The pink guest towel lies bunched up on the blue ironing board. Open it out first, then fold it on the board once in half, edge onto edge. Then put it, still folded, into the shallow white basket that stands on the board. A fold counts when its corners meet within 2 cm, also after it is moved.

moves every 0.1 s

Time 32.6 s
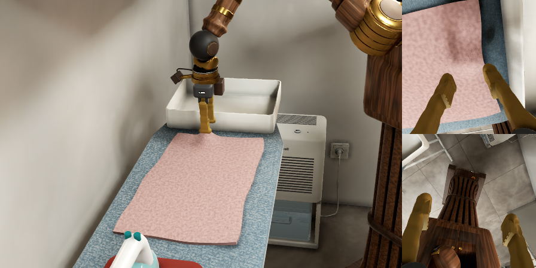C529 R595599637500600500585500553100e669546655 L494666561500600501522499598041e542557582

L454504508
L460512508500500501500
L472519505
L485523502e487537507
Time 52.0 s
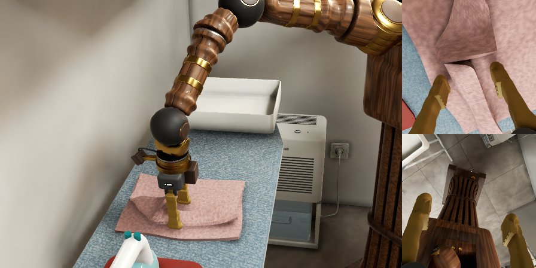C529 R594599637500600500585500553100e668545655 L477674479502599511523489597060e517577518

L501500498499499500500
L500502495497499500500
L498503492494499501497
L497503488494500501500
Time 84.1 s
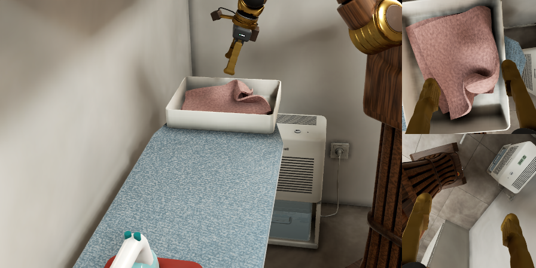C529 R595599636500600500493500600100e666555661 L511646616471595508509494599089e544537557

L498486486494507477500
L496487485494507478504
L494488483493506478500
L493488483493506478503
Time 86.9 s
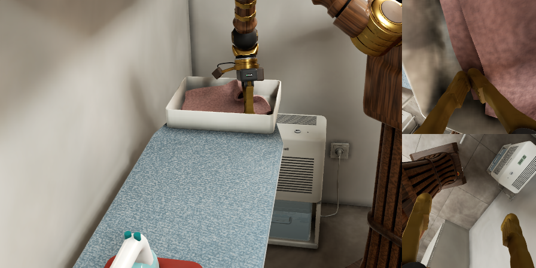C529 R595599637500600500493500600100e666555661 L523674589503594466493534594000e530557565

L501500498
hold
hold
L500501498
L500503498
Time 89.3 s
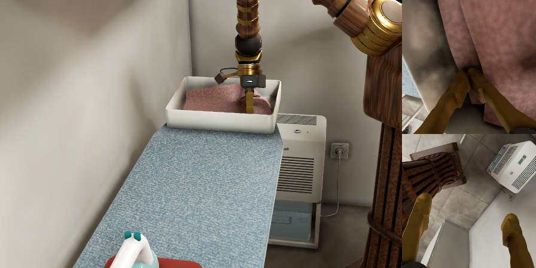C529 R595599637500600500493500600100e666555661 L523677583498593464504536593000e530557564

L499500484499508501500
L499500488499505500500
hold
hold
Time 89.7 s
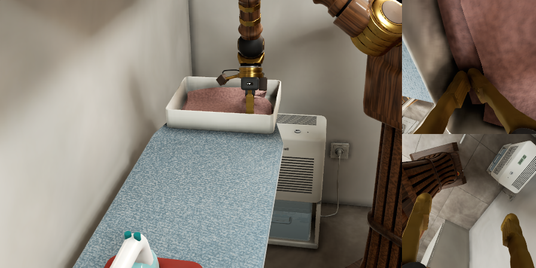C529 R595599637500600500493500600100e666555661 L523677578495593463512537592000e530556563

hold
hold
hold
hold
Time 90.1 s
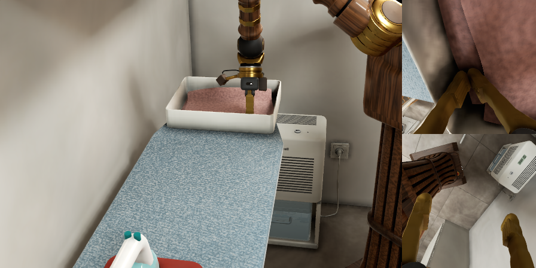C529 R595599637500600500493500600100e666555661 L523677578495593463512537592000e530556563

hold
L499492499
L495485501500501501500
L488484507
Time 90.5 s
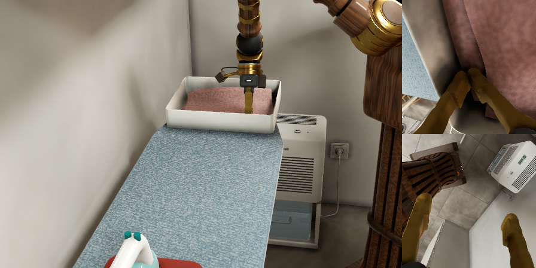C529 R595599637500600500493500600100e666555661 L521674579495593463512538592000e530555562

L480489513
L474494517e492518509
L471498518e492522513
L474501516
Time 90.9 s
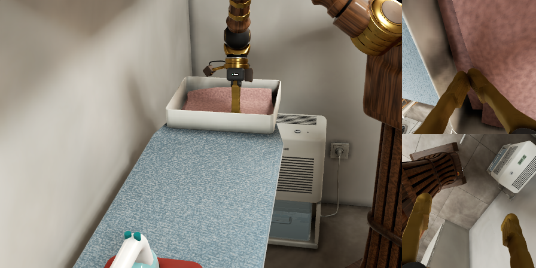C529 R595599637500600500493500600100e666555661 L512672585495593463512538592000e529556561

L480504513
L487507508
L493509504
L497508501
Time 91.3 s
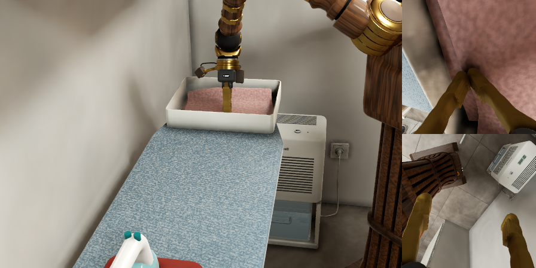C529 R595599637500600500493500600100e666555661 L508674588495593463513538592000e527561563

L499505500
L500502499
hold
hold
L499500496
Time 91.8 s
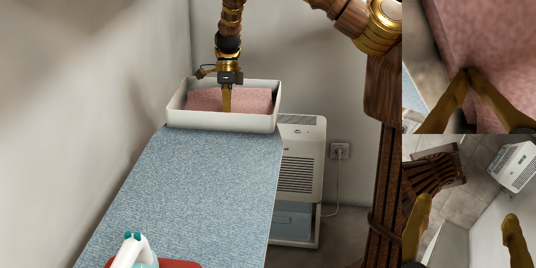C529 R595599637500600500493500600100e666555661 L507676588494593463513538592000e527562563

L497500494500500500500
L495500492
L495500490
L495500490
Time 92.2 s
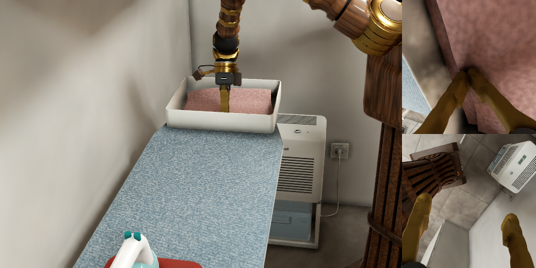C529 R595599637500600500493500600100e666555661 L506676586495593463513537592000e526562562

L495500490
L495500490
L495500491
L496500492
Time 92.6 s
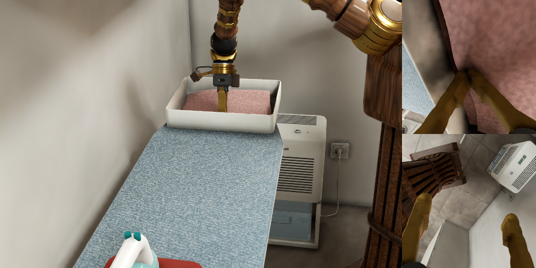C529 R595599637500600500493500600100e666555661 L504676584495593463513537592000e525562560

hold
hold
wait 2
L500489497
L501478497
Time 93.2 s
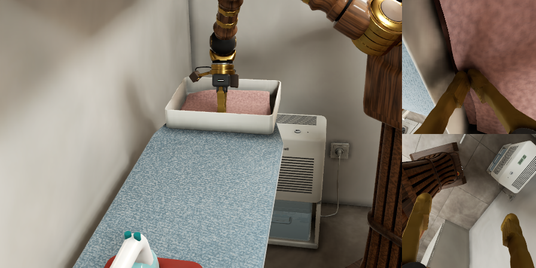C529 R595599637500600500493500600100e666555661 L504675584495593463513537592000e525561559

L502466498500499499500e505490499
L504461499500499499522e506488497
L510457500502500498500e507484490
L518455500506502496540e506483481
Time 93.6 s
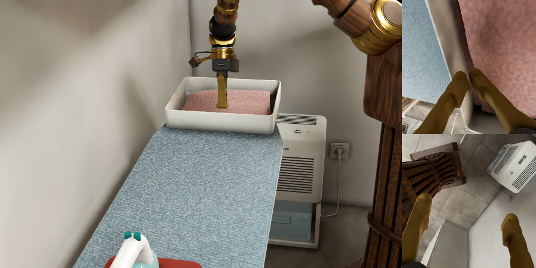C529 R595599637500600500493500600100e666555661 L504665584496593463512537592003e528554553

L526452500509503494540
L532451500511503493540
L535450501512503492537
L535452502512503492537
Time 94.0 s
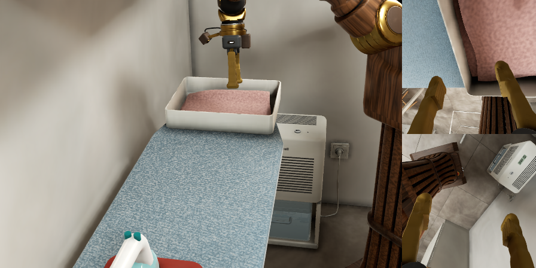C529 R595599637500600500493500600100e666555661 L515646585502597476518523596082e532545537

L531458501510503493500e505493477
L524468500508503494500e503496489
L514480499e500500501
hold
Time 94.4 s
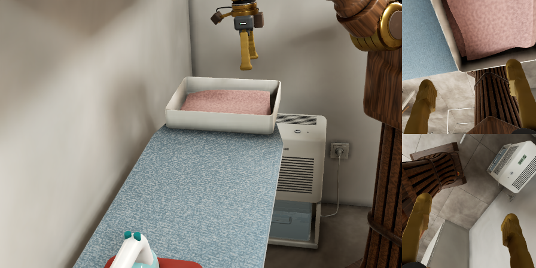C529 R595599637500600500493500600100e666555661 L524634586508599487523511597100e535541525

L502497498
hold
hold
L489507500498499502485
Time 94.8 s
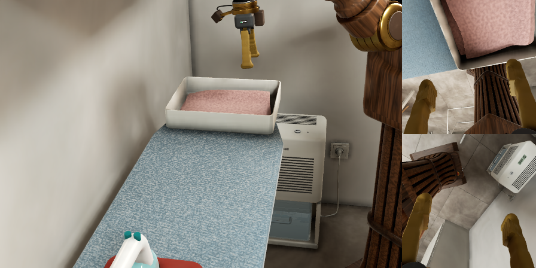C529 R595599637500600500493500600100e666555661 L524634586508599487523511597100e535542525

L475515503496498503460
L460524507493498505500
L451529509491497506460
L446533509490497507500
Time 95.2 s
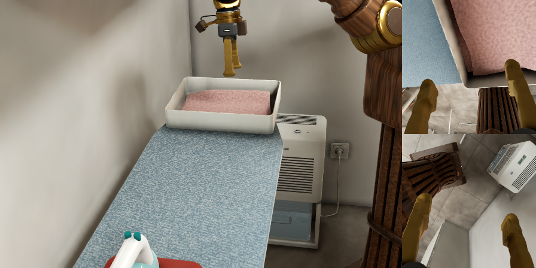C529 R595599637500600500493500600100e666555661 L510642589504597478519521596090e531545535

L445534509491497508460e484535566
L444534509491498508460e487541566
L446534510491498508460
L454533508492498506460
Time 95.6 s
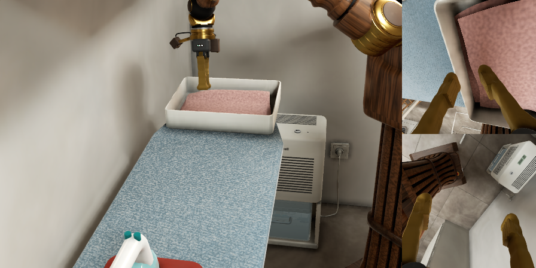C529 R595599637500600500493500600100e666555661 L493653592499595468515532594029e526556552

L465532505495499505471
L478531502
L487531499499500503500
L492531499
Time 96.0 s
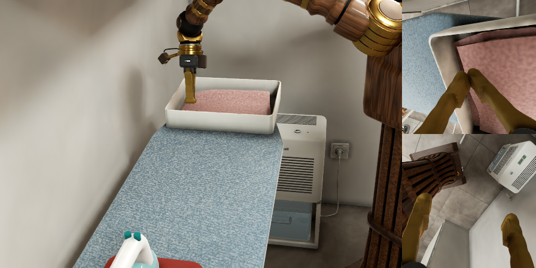C529 R595599637500600500493500600100e666555661 L482666593496593463512538592000e523567561

L494530499
L497524498
L499516498
L500509498
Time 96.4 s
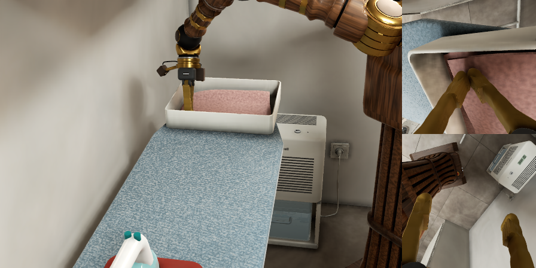C529 R595599637500600500493500600100e666555661 L481674593495593462512538592000e522574564

L501505498
hold
hold
hold
L498499497
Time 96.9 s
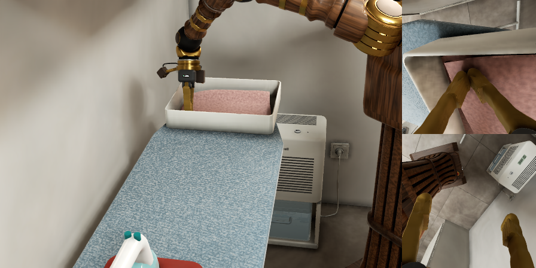C529 R595599637500600500493500600100e666555661 L480675594495593463512538592000e521575564

L495499497500500500500
L492500497
L491499497
L491499497
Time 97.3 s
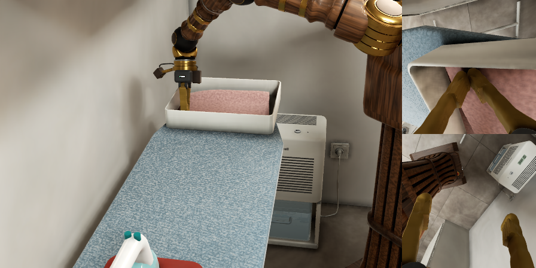C529 R595599637500600500493500600100e666555661 L478676593495593463512537592000e521577564

L492499497
hold
L498499497
hold
hold
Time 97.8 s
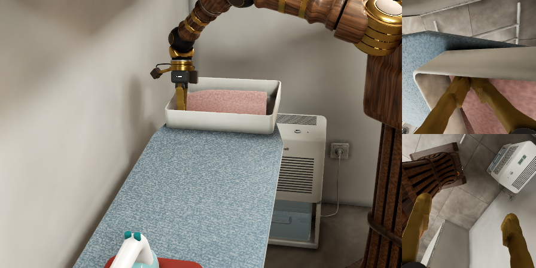C529 R595599637500600500493500600100e666555661 L476676593496593463512537592000e521578564

L501488497e505507514
L503475497
L507461498
L514454497501501501512
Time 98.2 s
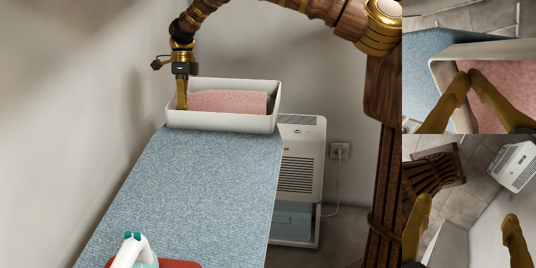C529 R595599637500600500493500600100e666555661 L477667593495593463512537592000e522573563

L523452494502501500500
L533454492503501498533
L545458489505502496500e509468481
L555463487508502494540e510468475
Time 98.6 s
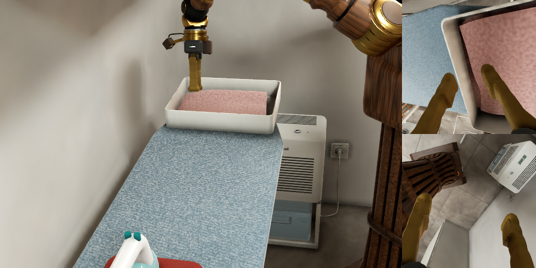C529 R595599637501600500493500600100e666555661 L489652592496595468515532594040e525558553

L561465486509502493500
L563467486510502493539
L563467486510503493500
L562468486509503493527
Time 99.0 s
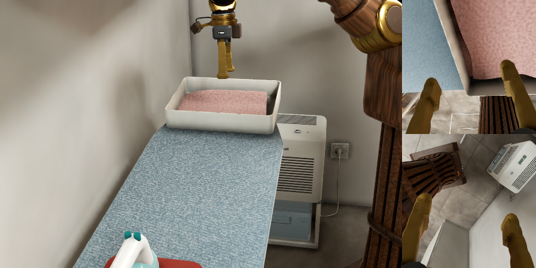C529 R595599637501600500493500600100e666555661 L508642589502598479520520596086e530546536

L553472487508502494500
L542478490506502495500e507493488
L525486493
L512493496
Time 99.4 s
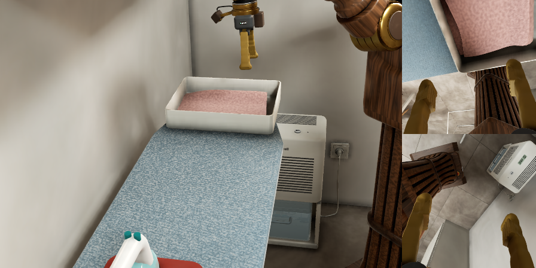C529 R595599637500600500493500600100e666555661 L524634586506599488523510597100e535542524

hold
hold
hold
L500513495496498502472
L499528493492497505460
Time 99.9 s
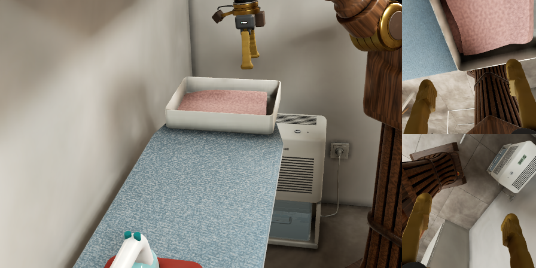C529 R595599637500600500493500600100e666555661 L524635586507599487523511597100e535541525

L498545491487496507460
L497553490485495509460e495514578
L498555490485495509460
L498551490487496509460
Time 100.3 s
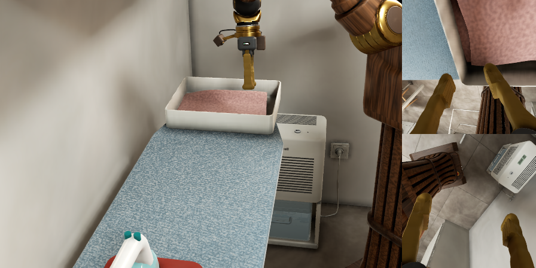C529 R595599637500600500493500600100e666555661 L523652583500595470516530594035e534543545

L499544492492498506465
L499538494
L500534495
L500532496e491529527
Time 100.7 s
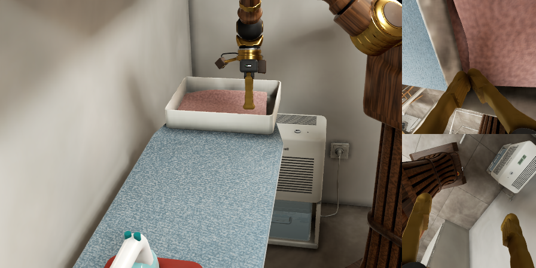C529 R595599637500600500493500600100e666555661 L523665582496593462512538592000e532551558

L500525497e494525524
L500518498
L500510498
L501506498
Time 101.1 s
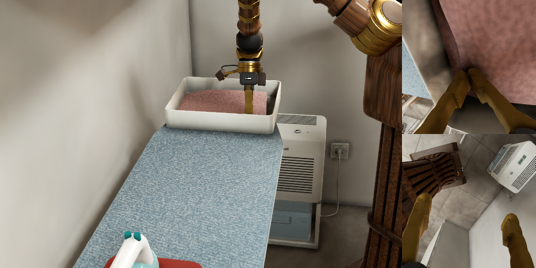C529 R595599637500600500493500600100e666555661 L522675581496593463512538592000e530555563

L501503498
hold
hold
L500500496
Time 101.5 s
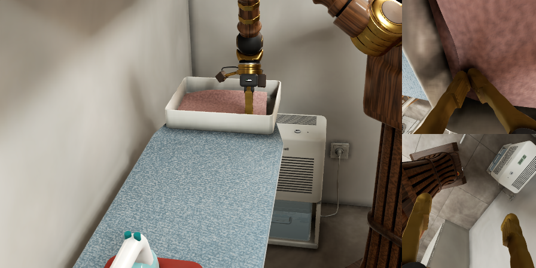C529 R595599637500600500493500600100e666555661 L522675581496593463512537592000e530556564

L499500494
L498500492
L498501492
L498501492
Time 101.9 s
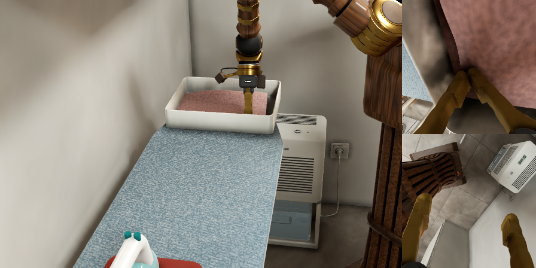C529 R595599637500600500493500600100e666555661 L522675580496593463512537592000e530556562

L498501492
hold
hold
hold
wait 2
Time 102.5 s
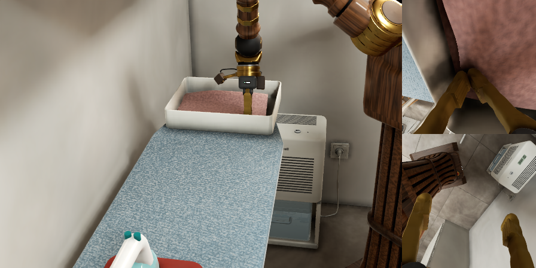C529 R595599637500600500493500600100e666555661 L521676578496593463512537592000e530556562

L501490498
L501479499499500501500
L501468500
L502463501500501501519
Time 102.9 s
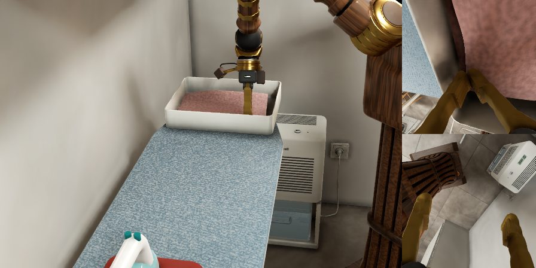C529 R595599637500600500493500600100e666555661 L521670578495593463512538592000e531552559

L503458503502501499500e506484484
L503455505505502497540e504484477
L504450507508503495539e502486468
L504447509511503493540e500490461
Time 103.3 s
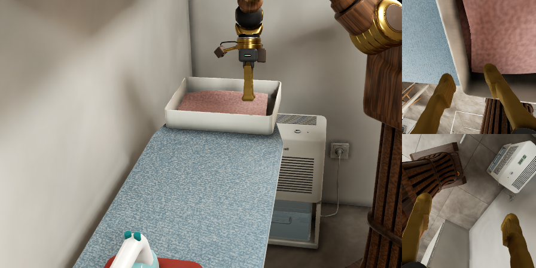C529 R595599637500600500493500600100e666555661 L522655581497595468515532593050e534543547

L505445511513504492533e499494460
L505445511513504492536e498499465
L505453510511503493500e497502476
L504463507508502494500e496504489
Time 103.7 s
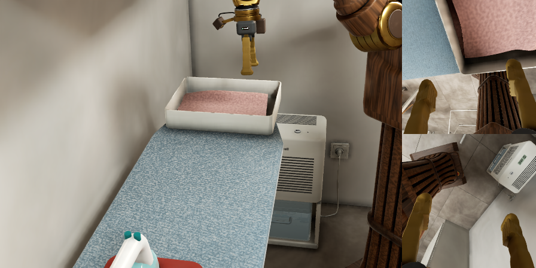C529 R595599637500600500493500600100e666555661 L524636585504598483522516596100e536540528

L502478503
hold
hold
L501499498500500500500
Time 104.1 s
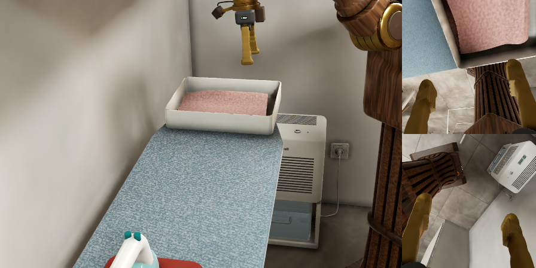C529 R595599637500600500493500600100e666555661 L524631586507599487523511597100e537540524

L501499498
hold
hold
hold
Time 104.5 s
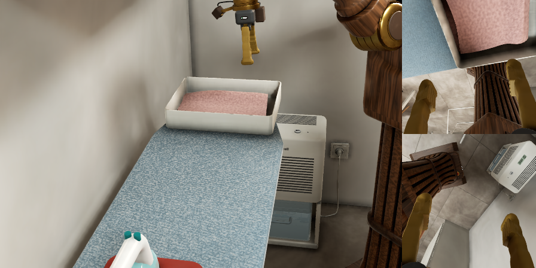C529 R595599637500600500493500600100e666555661 L524631586507599487523511597100e536540524

hold
hold
hold
hold
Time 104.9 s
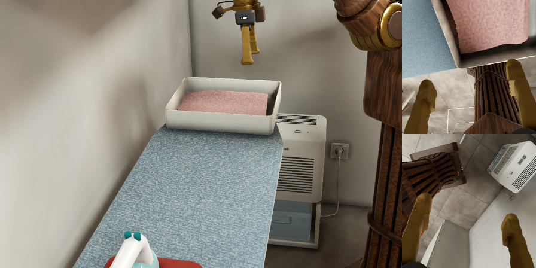C529 R595599637500600500493500600100e666555661 L524631586507599487523511597100e536540524

done
